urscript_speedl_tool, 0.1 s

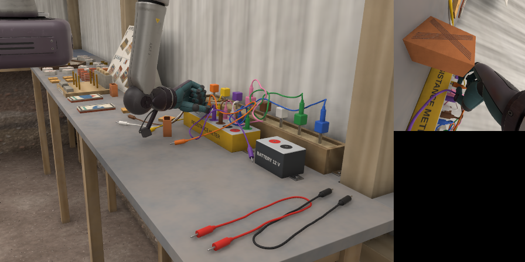R 47 273 1070, 96 26 7, -3 -16 99, 0, tips 17 35 107, 21 55 108, 6 45 63, -10 43 55, -22 42 50. Base. Camera 352, 0 31 95, 100 -1 0

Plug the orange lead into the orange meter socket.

speedl(in_tool([0.000, 0.000, 0.000, 0.00, 0.00, 0.00]), a=5)
rq_move(253)
set_thumb([-0.002, 0.027, -0.017])
set_index([0.003, -0.021, -0.020])
set_middle([0.000, 0.000, 0.000])
set_ring([0.002, -0.008, 0.019])
set_little([0.006, 0.000, 0.010])
set_base([0.000, 0.000, 0.00])
